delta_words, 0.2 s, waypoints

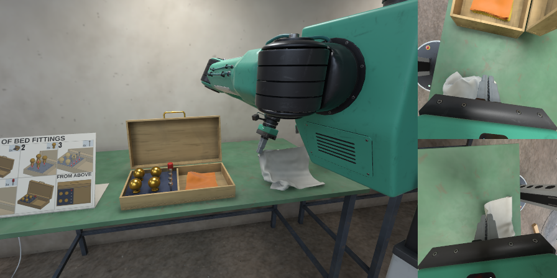R 485 360 977, 7 93 -35, 16 -36 -92, 2. L 234 358 929, -34 93 -13, -21 6 98, 2. Base. Camera 494, -1 30 95, 100 2 0

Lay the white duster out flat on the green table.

R left 4 down 30 away 34 tipnear 4 tipright 1 close 2 L left 8 down 30 away 33 tipaway 0 close 2 B499501500
